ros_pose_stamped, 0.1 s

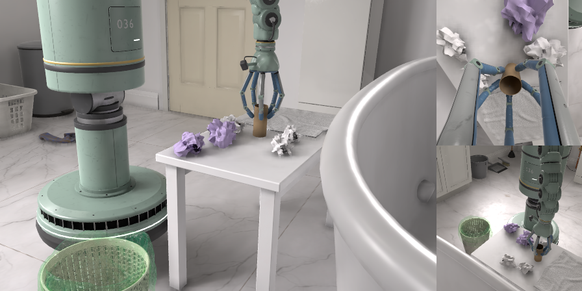R 438 263 522, 0 0 -100, -33 94 0, 41, tips 0 -26 192, 29 -10 192, 17 24 191, -14 19 192, -21 -7 192. Camera 985 -906 856, -49 81 -32, 85 52 1
pose: {position: {x: 0.4385, y: 0.2626, z: 0.5216}, orientation: {x: -0.168, y: 0.986, z: 0.000, w: 0.000}}
gripper: {position: 0.0407}
thumb: {thumb_x: 0.0000, thumb_y: -0.0261, thumb_z: 0.1919}
index: {index_x: 0.0294, index_y: -0.0095, index_z: 0.1917}
middle: {middle_x: 0.0175, middle_y: 0.0240, middle_z: 0.1915}
ring: {ring_x: -0.0140, ring_y: 0.0193, ring_z: 0.1919}
little: {little_x: -0.0211, little_y: -0.0069, little_z: 0.1917}

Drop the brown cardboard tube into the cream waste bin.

pose: {position: {x: 0.4385, y: 0.2626, z: 0.5296}, orientation: {x: -0.168, y: 0.986, z: 0.000, w: 0.000}}
gripper: {position: 0.0332}
thumb: {thumb_x: 0.0000, thumb_y: -0.0211, thumb_z: 0.1899}
index: {index_x: 0.0234, index_y: -0.0075, index_z: 0.1897}
middle: {middle_x: 0.0145, middle_y: 0.0200, middle_z: 0.1894}
ring: {ring_x: -0.0100, ring_y: 0.0143, ring_z: 0.1899}
little: {little_x: -0.0161, little_y: -0.0049, little_z: 0.1897}
